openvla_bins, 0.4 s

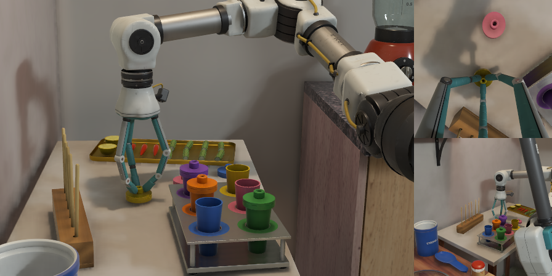R -135 95 1358, -1 96 28, 45 25 -86, 12, tips 0 -11 199, 11 6 199, -11 7 199. Camera 1301, 1 -96 -28

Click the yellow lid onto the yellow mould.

154 84 103 128 128 128 0 128 128 128 128 128 128 128 128 128
